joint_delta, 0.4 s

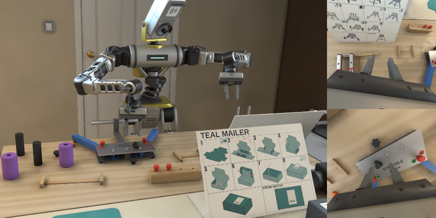R joints 64 40 -64 90 70 -98 60, 487 -216 119, 0 0 -100, -27 -96 0, 42. L joints 77 77 -70 126 71 -69 36, 457 275 253, 57 -15 -81, -26 -97 -1, 36. Torso joints 419. Base. Camera 1925 -550 670, -91 30 -28, 30 95 4

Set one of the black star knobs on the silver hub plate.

R508493471504505519195500 B500500500
